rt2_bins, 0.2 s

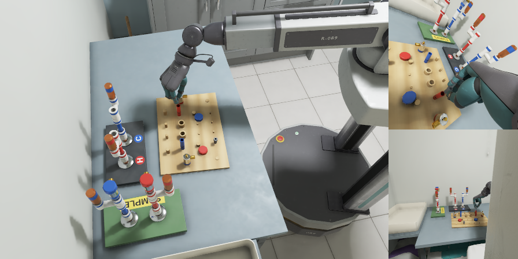R 704 140 934, -1 0 -100, 58 82 0, 4, tips 15 39 121, 24 63 123, 6 53 122, -8 29 67, -17 31 59. Base. Camera 535 835 1803, 9 -54 -84, -99 -13 -2

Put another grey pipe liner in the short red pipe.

0 127 128 128 129 127 128 255 129 127 129 128 128 128 128 128 128 128 128 128 128 128 128 128 128 128
